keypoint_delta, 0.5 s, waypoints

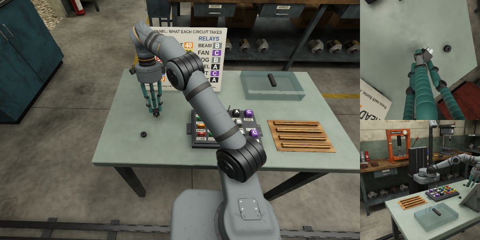R -112 586 501, 6 96 -29, 21 -30 -93, 32. Base. Head 2 54. Camera 646, 0 81 59, 100 0 0

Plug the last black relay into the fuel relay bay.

R670444472395477500422506526 B500500500 E499500
